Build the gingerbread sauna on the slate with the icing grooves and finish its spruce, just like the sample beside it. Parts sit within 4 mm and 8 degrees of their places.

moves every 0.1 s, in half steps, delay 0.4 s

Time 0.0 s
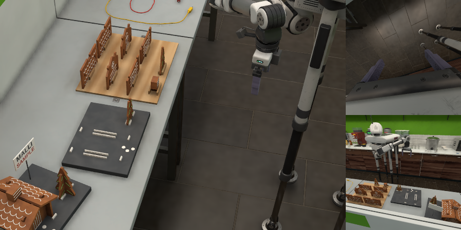C543 R573778581500600499539501592110e549754661

hold
B500501500
B501505501
B502509503
B503514504
B504519505
B505523506
B506527507
B506531508
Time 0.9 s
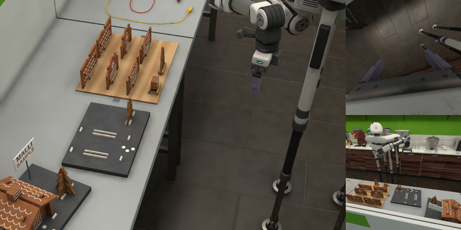C543 R573777579499600499539501592110e548754659

B507534509
B507536510
B508539511
B508541511
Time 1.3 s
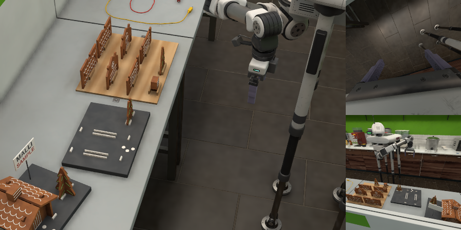C543 R568777568500600499537501593110e541754646

B509543511
B509544512
B509545512
B508544512
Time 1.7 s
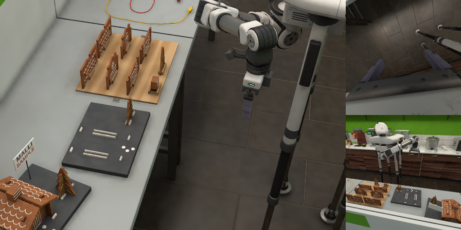C543 R563777554500600499534501594110e535754632

B508544512
B509543512
B509541511
B508539510
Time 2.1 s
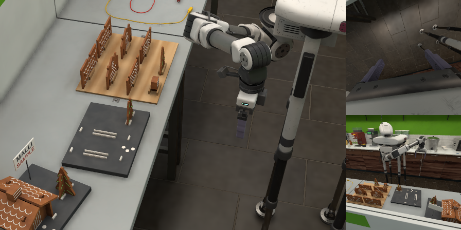C543 R556778531500600499531501595110e524754606

B507537510
B507534509
B506531508
B506527507
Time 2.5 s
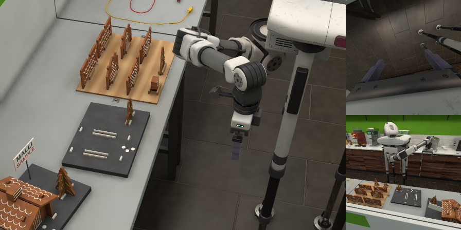C543 R551778514500600499528501596110e518754591

B505523506
B504519505
B503515504
B502510503
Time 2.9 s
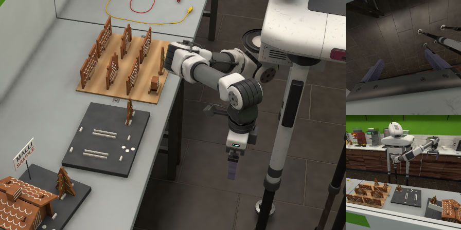C543 R547778497500600499525501597110e511754571

B501505502
hold
hold
hold
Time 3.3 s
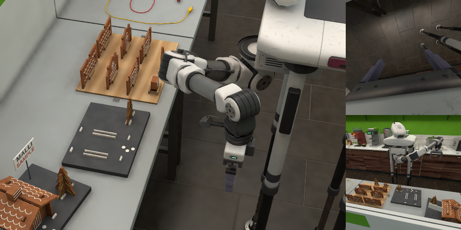C543 R545778489500600499524501597110e508754564

hold
hold
R500492500e500492500
R500476500e500476500
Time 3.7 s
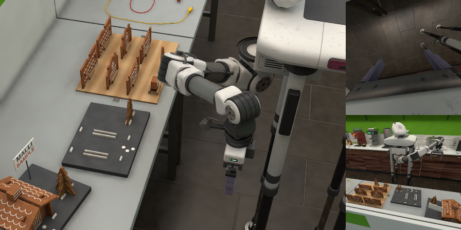C543 R545778488500600499523501597110e508754563

R500460500e500460500
R500450500e503452499
R500448500e503454499
R500452500e503456499
R500456500e500458500
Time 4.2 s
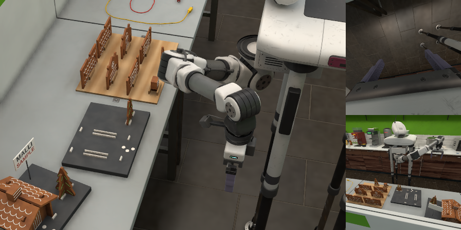C543 R545774488500600499523501597110e508752563

R500458500e500458500
R500462500e500460500
R500466500e500462500
R500474500e494468501
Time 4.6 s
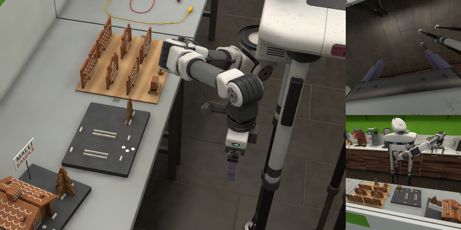C543 R545763488500600499523501597110e509742563

Re494482501
hold
hold
hold
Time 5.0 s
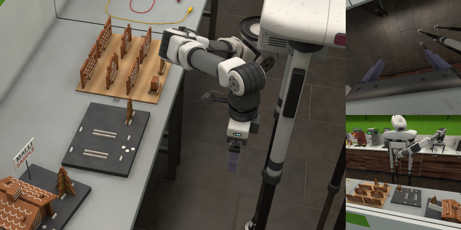C543 R545755488500600499523501597110e509733563

hold
R494504513500504500460
R486510532500508500460
R474520557500514500460
R463528577500520500500
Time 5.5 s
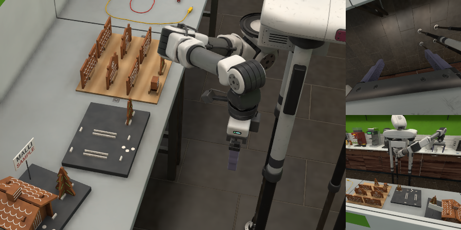C543 R545755488500600499523501597110e508731563

R457534589501524498500
R457536594501524498500
R458534595501524498500
R457534594502524501500
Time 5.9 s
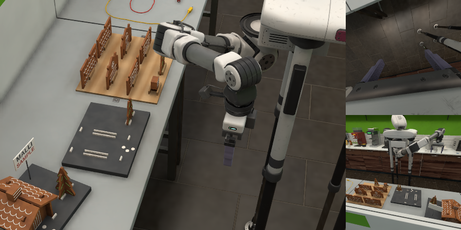C543 R542757494499600499529501596110e503732569

R457534594502524501460
R457536594501526498460
R457536594501526498460
R457536594503524499460e495518615
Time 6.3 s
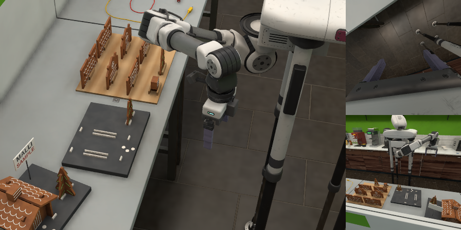C543 R533766516500600499547501588089e492736595

R457534594502524501468e512504623
R458534595500524500500e519512623
R458534595501524498500e522524618
R457536594501524498500e540510620
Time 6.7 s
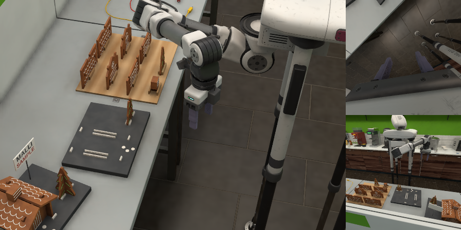C543 R525773534500600499561501579056e489741613

R455536593502524501500e550508620
R457536594502526501500
R458536592500524500500e560524605
R457536594500524500500e575510603
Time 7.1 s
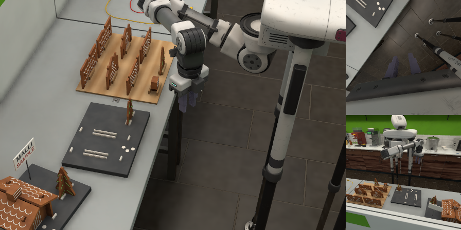C543 R515781557500600499576501565024e495745646

R457534594502524501500e575516593
R458534592500524500500e571532581
R458536592501524498500e568540572
R457536594501526498500e578518564
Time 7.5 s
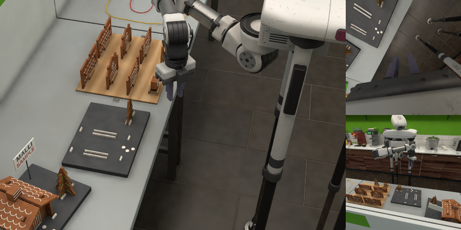C543 R507788574500600499585501552024e504748663

R457536594502526501500e585498557
R457536594502524501500e577506547
R458536592502524501500
R456536591500524500500
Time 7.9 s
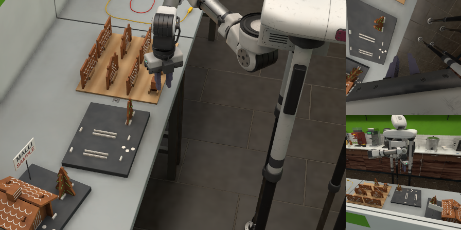C543 R498796595500600499593500536024e521754681

R455536593500524500500
R457536594502524501500
R458538592502526501500
R458538592502526501500
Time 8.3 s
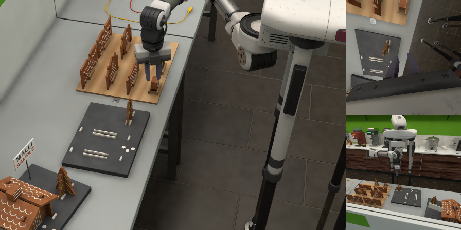C543 R490803615500600500598500518024e537757691

R458540592502524501500
R457542589502522501500
R462542578500520500500
R471540562500518500500
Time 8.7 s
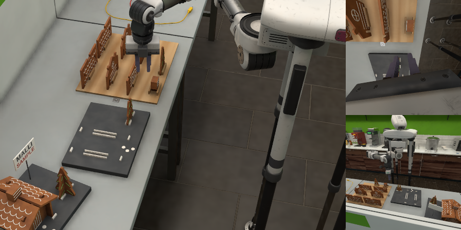C543 R480812638500600500600500497024e549764696

R482534538
R491524518502504501500
R497516505
hold
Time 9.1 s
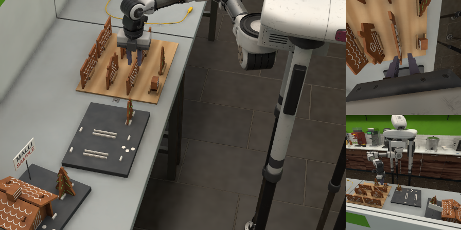C543 R473820654500600500599500483024e552767697

R500502500
hold
hold
R504510501502500501500
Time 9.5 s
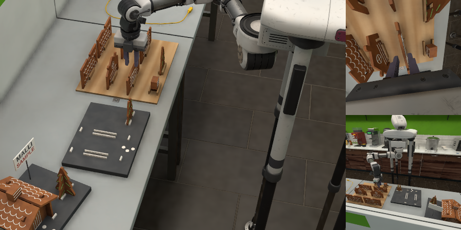C543 R470826660500600500598500478024e552770698

R506522502
R505532503
R501536503
R500534500
R500526500
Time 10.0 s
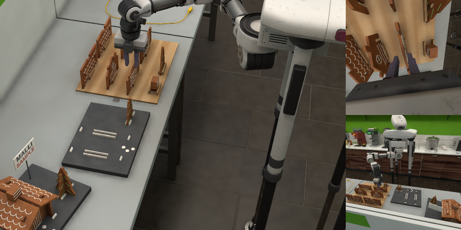C543 R470827660500600501598501478024e552770698

R500514500
hold
hold
R500500500500500500482
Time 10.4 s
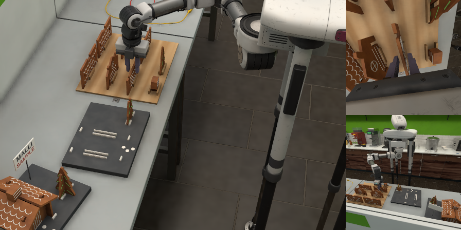C543 R471834660500600501598501478024e553774698

hold
hold
hold
hold
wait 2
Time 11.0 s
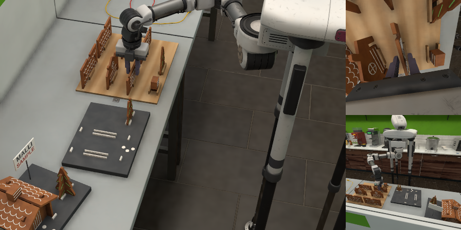C543 R471836660499600501598501478024e553774698

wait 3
R500484500
R500464500
R499434497
R497410491500496500500e492462497
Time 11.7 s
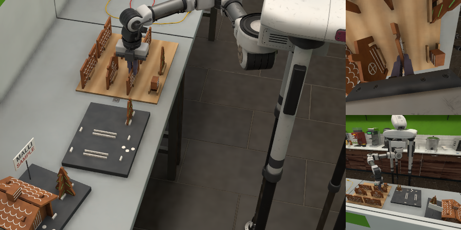C543 R471836660499600501598501478006e553774698

R493400474500488500500
R488406456500480500500
R483428438500470500500
R481452425500464500500
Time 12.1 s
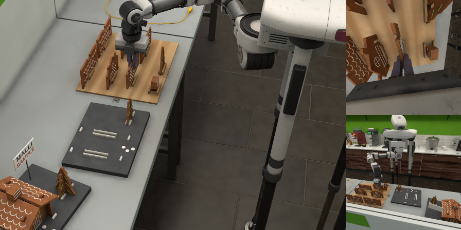C543 R471826660499600501598501478006e553771698

R480478419500462500500
R479494416500462500500
R478504418500462500500
R480506419500462500500
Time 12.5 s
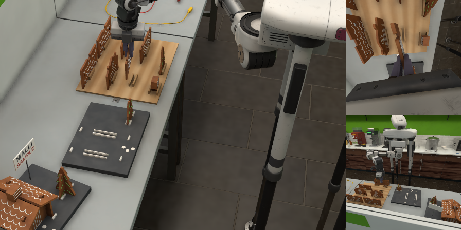C543 R468808649499600501600501496006e547762696

R480506419500462500500
R481506417498462499500
R479506416498462499500
R479506416500462500500
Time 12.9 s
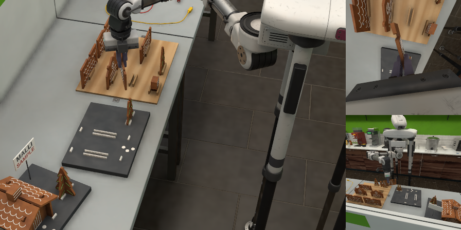C543 R462807630499600501596501527006e530760688

R480506419500462500500
R480504419500462500500
R480504419500462500500
R481506417500462500500
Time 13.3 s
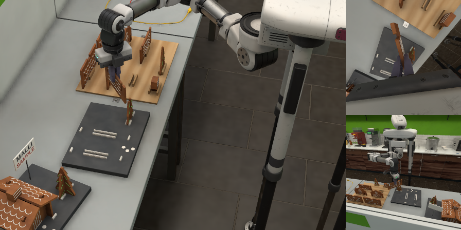C543 R458808614500600501586500550006e520760682

R478506418498462499500
R478506418497462501500e452514435
R480510419499462502500
R481516417500462500500
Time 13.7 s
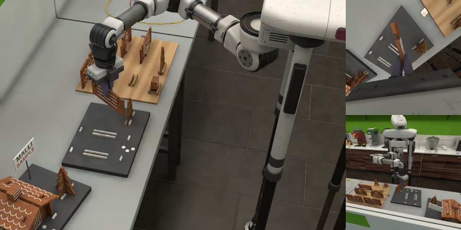C543 R453809597500600501569499572006e507760671

R481530417500462500500
R482546423500464500500
R486562442500474500500
R491570463499484502500
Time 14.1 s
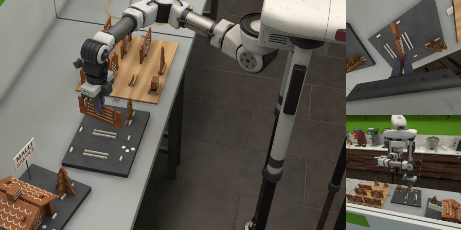C543 R448811579500600500546500589006e497762657

R495556482499492502500
R499534494
R500518500
R500508500
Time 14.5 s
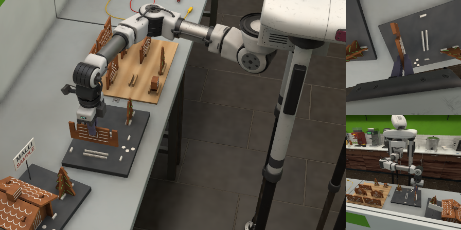C543 R445822565500600501524499597006e489767643

hold
R500500500
hold
hold
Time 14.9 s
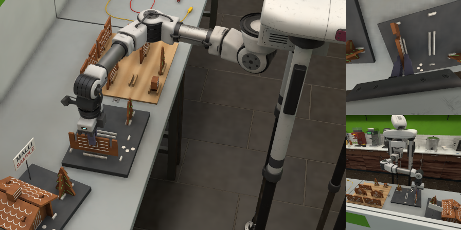C543 R444829563500600500522500597006e489771642

R504504501498498499500
R508510503
R506514502
R502514501
R500514500
R500512500
hold
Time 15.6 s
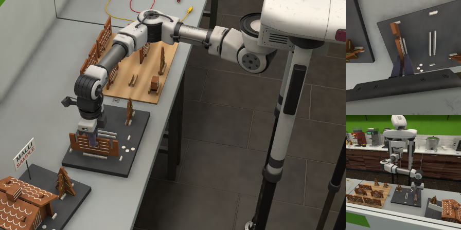C543 R445830563500600500521500598006e489772643

hold
R500502500500500500518
hold
hold
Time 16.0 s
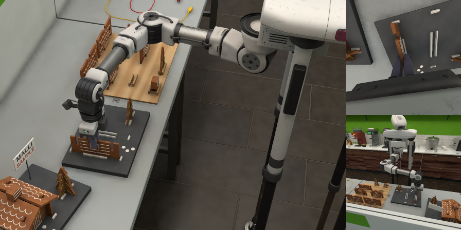C543 R445833564500600500522500598006e489773643

R500502500
hold
hold
hold
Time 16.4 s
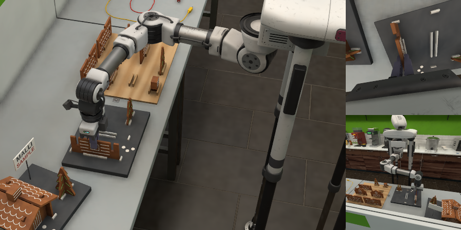C543 R445833564499600500522500598007e489773643

hold
R500482500
R499464502
R501444506500502500500
R505438518500506500500
R512450554500516500500
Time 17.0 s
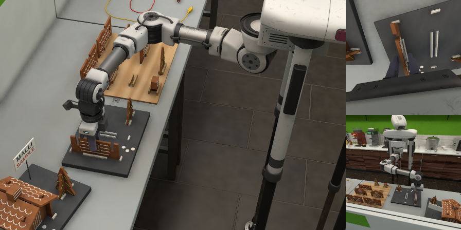C543 R445833564500600500522500598024e489774643

R519472590500528500500
R523490609500534500500e547504592
R527498612500536500500e556504593
R527502612501536498500e563500590
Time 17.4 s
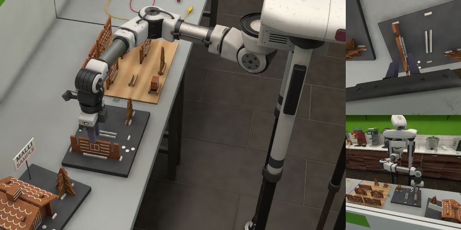C543 R446821566499600500525501597024e491767647

R527500612501536498500e565500582
R525500610501534498500e569506577
R524500612500534500500e575506574
R524500612500536500500e578498567
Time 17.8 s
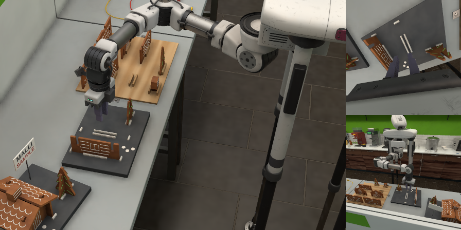C543 R451819586499600499545501589024e500767663

R527502612501536498500e580500561
R527502612501534498500
R524500612500534500500
R525500610500536500500
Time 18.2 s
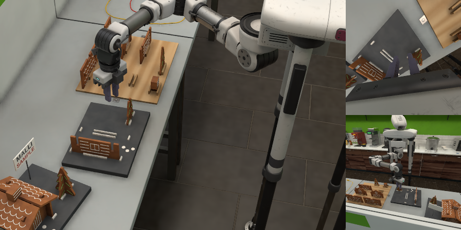C543 R458819613499600500569501572024e520767683

R527500612501536498500
R527502612501534498500
R525502610501534498500
R524500612500536500500
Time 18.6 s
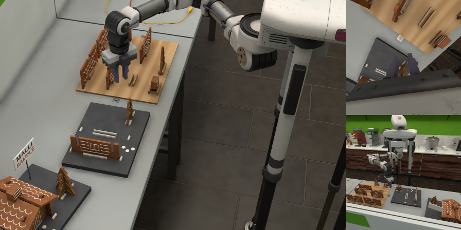C543 R463820634499600500584501555024e533768691

R524500612500536500500
R527502612500534500500
R527502612501534498500e552504508
R524504612501536498500e546510507
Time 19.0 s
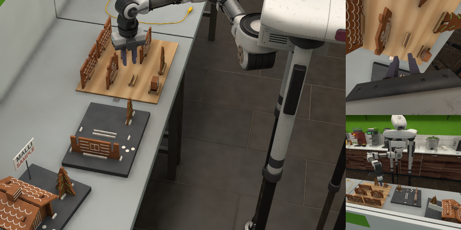C543 R470820660500600500596500528024e554768698

R523506609502536501500
R523512599502532501500
R522518587501526498500
R512520558501518498500
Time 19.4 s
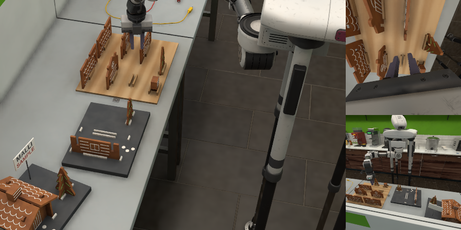C543 R475820681500600499600500506024e564768700

R506520531500510500500
R503514509
R502508501
R498504499
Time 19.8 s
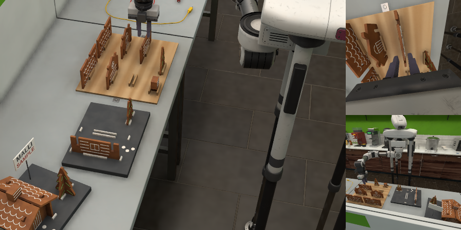C543 R481822703500600500598500482024e571770700

hold
hold
hold
R498510499502500501500
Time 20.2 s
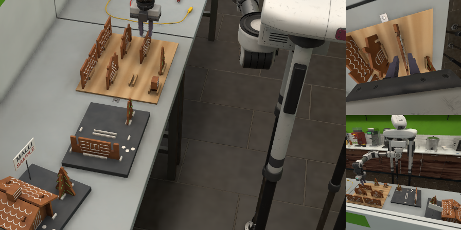C543 R482825707500600499598500478024e572771700

R498522499504500501500
R500534500
R499538502502500501500
R499534502
R500526500
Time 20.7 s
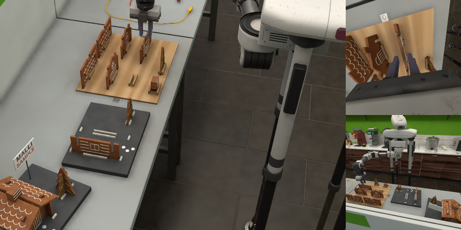C543 R481826707500600500598500478024e572772700

R500514500
R500504500
R500500500
R500500500500500500482
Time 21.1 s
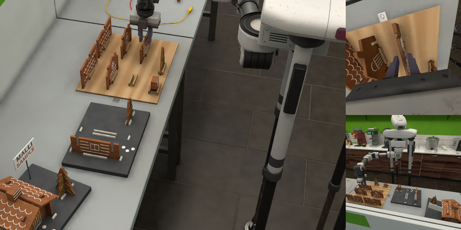C543 R481834707499600502598501478024e572775700

R500500500
hold
hold
hold
hold
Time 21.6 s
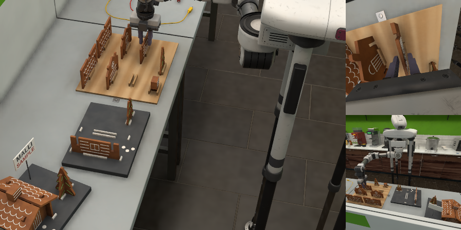C543 R481835707499600502598501478024e572776700

R500500500500500500497
hold
hold
R500482500
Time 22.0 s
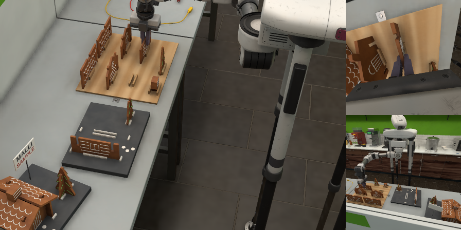C543 R481836707499600502598501478006e572776700

R500462500500498500506
R498432492500496500500
R496412481500492500500
R488408456500484500500
R483422431498474499500
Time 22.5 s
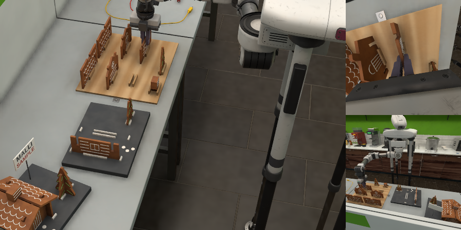C543 R481833707499600502598501478006e572774700

R480444412498468499500e469480496
R477464401500464500500
R476480395500460500500
R476488395498460499500
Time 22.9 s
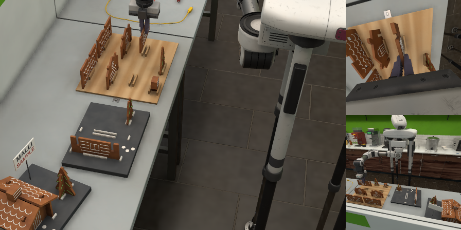C543 R480818702499600502599501485006e571767700

R477494398498462499500
R477494398500462500500
R475492397500460500500
R475492397498462499500
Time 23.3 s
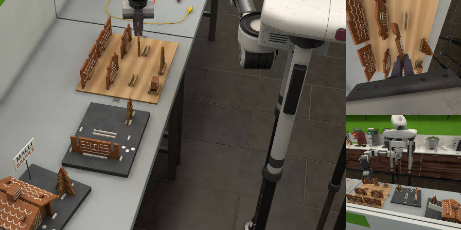C543 R475809682499600502599501511006e563763699

R475494397498462499500
R477494398500462500500
R477492398500460500500
R477492398500460500500
